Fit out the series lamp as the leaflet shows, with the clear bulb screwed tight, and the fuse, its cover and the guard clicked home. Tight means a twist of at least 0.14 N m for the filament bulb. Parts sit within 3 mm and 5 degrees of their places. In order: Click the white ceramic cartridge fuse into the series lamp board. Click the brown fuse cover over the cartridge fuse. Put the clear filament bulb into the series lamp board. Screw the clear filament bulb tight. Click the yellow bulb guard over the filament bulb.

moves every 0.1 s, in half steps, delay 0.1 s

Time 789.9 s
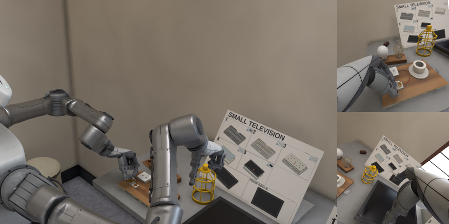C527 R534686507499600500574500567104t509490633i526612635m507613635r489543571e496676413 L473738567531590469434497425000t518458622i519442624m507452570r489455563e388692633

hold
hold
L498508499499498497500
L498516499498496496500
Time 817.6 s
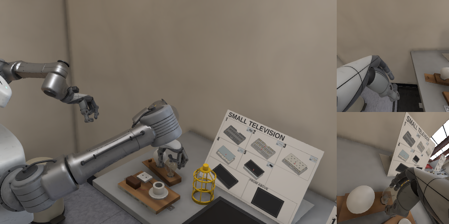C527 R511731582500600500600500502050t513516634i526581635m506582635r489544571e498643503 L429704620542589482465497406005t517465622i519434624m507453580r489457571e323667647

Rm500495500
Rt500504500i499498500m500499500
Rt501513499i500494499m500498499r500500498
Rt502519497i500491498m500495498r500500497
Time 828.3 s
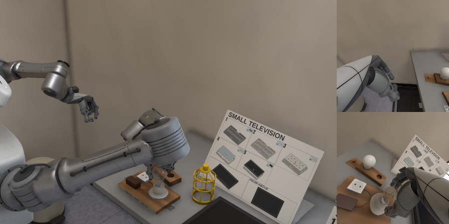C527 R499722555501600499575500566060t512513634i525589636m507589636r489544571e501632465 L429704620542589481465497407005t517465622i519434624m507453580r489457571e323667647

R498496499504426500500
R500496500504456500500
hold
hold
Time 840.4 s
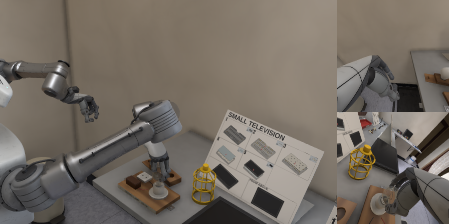C527 R499722554501600499536499407046t513518634i526580635m507581635r489547560e497638502 L429705620542589482465497406005t517465622i519434624m507453580r489457571e323667647

R494498494502610501500t501518497e517538496
R494498494502610501500t501518497
R493498496502610501500t501518497
R495498497502610501500t501519497i498493499
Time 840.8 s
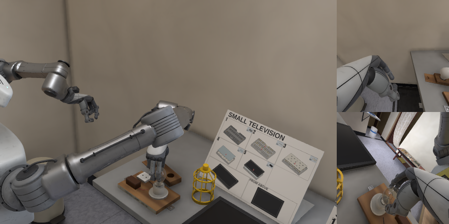C527 R499723554501600498459499409046t513517634i526579635m507580635r489547560e499644501 L429705620542589482465497406005t517465622i519434624m507453580r489457571e323667647

R495498497503610502500t501519497
R496498500503612502500t501519497
R496498500503612502500t501519497i499494499
R496498500502610501500t501519497
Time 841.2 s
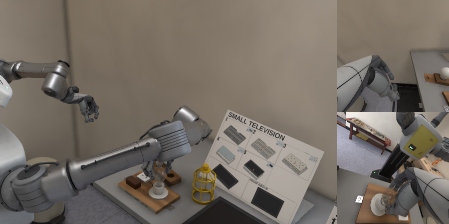C527 R499723554500600498406499466046t513517634i526579635m507580635r489547560e505648488 L429704620542589482465497407005t517465622i519434624m507453580r489457571e323667647

R496498500503610499500t501519497
R498498499504612500500t501519497m500493498
R498498499504612500500t501519497e493476400
R498498499503612499500t501520497
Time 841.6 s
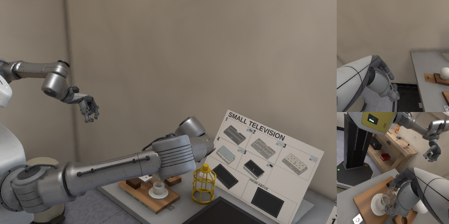C527 R498723554499600499410500544046t513517634i526579635m507580635r489547560e507646468 L429704620542589482465497407005t517465622i519434624m507453580r489457571e323667647

R498498499504610498500t501520497
R498498499504602498500t501520497
R497498498504586498500t501519497e474446485
R497496498504558498500t501519497m499491498
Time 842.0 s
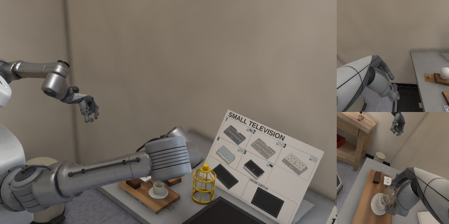C527 R499723555499600500467500594046t513518634i526580636m507581635r489547560e502637454 L429704620542589482465497406005t517465622i519434624m507453580r489457571e323667647

R497496498503526499500t501518497
R497498498501506498500t501518497
Rt501518497
Rt501518497i499492499
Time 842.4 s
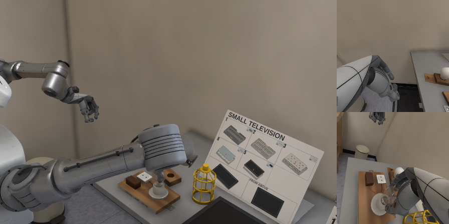C527 R499723555499600501493499600046t513518634i526580636m506581636r489547560e499630454 L429704620542589482465497406005t517465622i519434624m507453580r489457571e323667647

Rt500509499i499496499m500495499
R498496499500496500500t500499500i500499500m500499500
R498496499500494500500i500501500m500501500
R498498499500494500500
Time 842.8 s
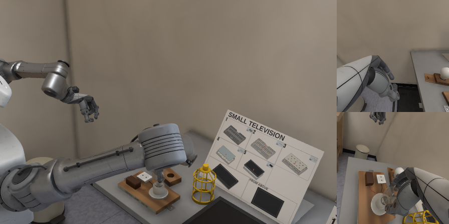C527 R499723555499600501492499600048t513517634i526581636m506581636r489547560e499630454 L429704620542589482465497406005t517465622i519434624m507453580r489457571e323667647

R498498499501496498500t500500499i500501500m500501500
R498498499501496498500t500499500i500501500m500501500
R498498499500478500500t499496500i500505500m500505500
R499498497500450500500t499494500i500508500m500507500r500498505
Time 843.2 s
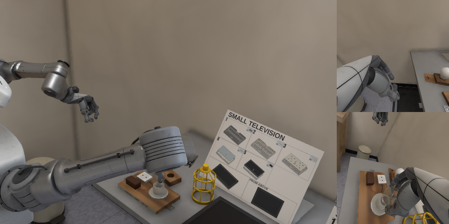C527 R499723555500600501488499599051t513516634i526582636m506583636r489547560e500632454 L429704620542589482465498406005t517465622i519434624m507453580r489457571e323667647

R499500497500424500500t499496500i500506500
R499500497500404500500t500499500r500499506
R498500499499392502500t500502500r500499506
R498498499499388502500r500499505
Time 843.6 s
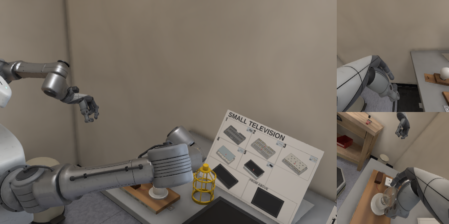C527 R498723554500600501450500587062t512511634i526589636m506589636r489545565e506644455 L429704620542589482465498406005t517465622i519434624m507453580r489457571e323667647

R496498500499390502500m500499500e509528604
R496498500499390502500r500499502
R497498498498388499500
R498498499498388499500
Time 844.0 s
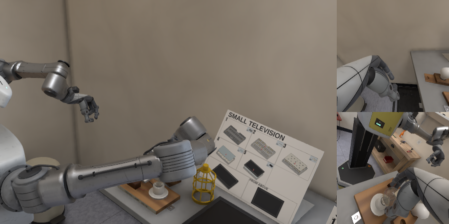C527 R498723554499600501401498515060t512512634i526589636m506589636r489544571e508651473 L429704620542589482465498406005t517465622i519434624m507453580r489457571e323667647

R498498499497388498500e479502606
R498498499497390498500
R498498499498390496500
R498498499498388496500e470476569
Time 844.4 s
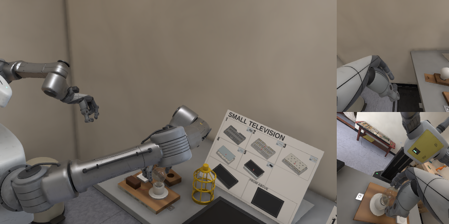C527 R499723554498600500420499440060t512512634i526589636m506589636r489543572e505652492 L429704620542589482465497406005t517465622i519434624m507453580r489457571e323667647

R498498499498388496500e464454560
R501496498498388496500e465446544
R501496498499388497500
R501496498499388497500
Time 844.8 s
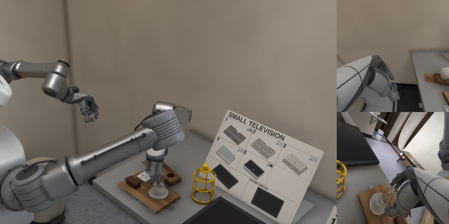C527 R499723554499600500488499401060t512512634i526589636m506589636r489543572e499644502 L429704620542589482465497406005t517465622i519434624m507453580r489457571e323667647

R501496498499388497500e485458493
R501496498499388497500
R501498498499388497500
R498498499501388498500
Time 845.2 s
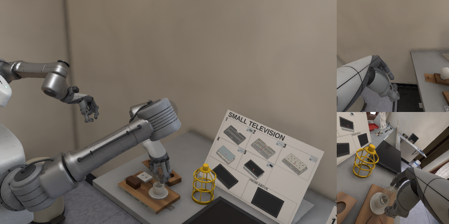C527 R499723554500600499563499422060t512512634i526589636m506589636r489543572e497635500 L429704620542589481465497407005t517465622i519434624m507453580r489457571e323667647

R498496499501388498500
R499496497503388499500
R501496498503388499500
R499498497503388499500
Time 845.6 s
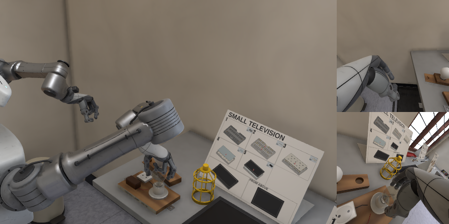C527 R499723554501600499600499491060t512512634i526589636m506589636r489543572e499631485 L429704620542589481465497407005t517465622i519434624m507453580r489457571e323667647

R497498498502388501500
R497498498502388501500
R498496499503398499500e506524406
R499498497504414500500
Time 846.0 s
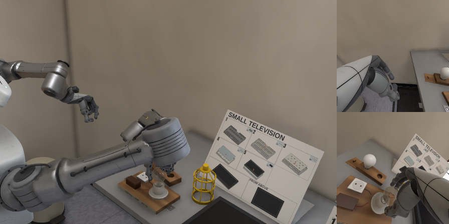C527 R499723555501600499576500565060t512512634i526589636m506589636r489543572e502634463 L429704620542589482465497407005t517465622i519434624m507453580r489457571e323667647

R498496499503442502500
R501496498503472502500
R498498499
hold
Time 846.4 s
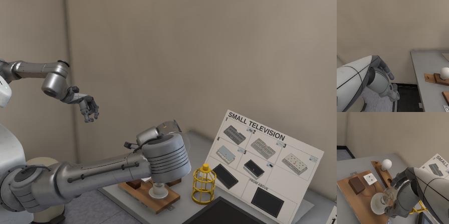C527 R499723554501600500540500592060t512512634i526589636m506589636r489543572e502637453 L429704620542589482465497406005t517465622i519434624m507453580r489457571e323667647

hold
R498498499
hold
R500500500
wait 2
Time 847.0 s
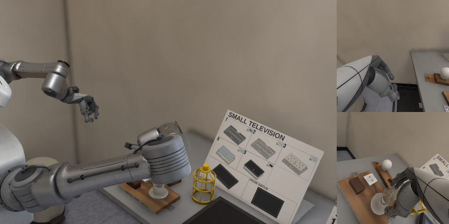C527 R499723555500600501540499592060t512512634i526589636m506589636r489543572e502637452 L429704620542589482465497406005t517465622i519434624m507453580r489457571e323667647

hold
R498498499500502500500t501503500i500497500m500496500
R498498499500504500500t501505500i500495500m500494500
R498498499500506500500m501494499
Rt501504500i500495499m501494499
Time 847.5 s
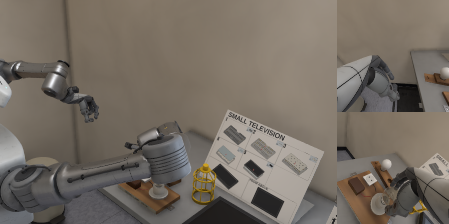C527 R499723555500600501542499591053t513515634i526585636m506584636r489543572e502637453 L429704620542589482465497406005t517465622i519434624m507453580r489457571e323667647

R498498499500504500500t500499500i500494500m500494500
R498498499501506498500i500495500m499500500
R497498498501506498500i500495500m500501500
R498498496500510500500t500506500i500499500m500497499r500500499
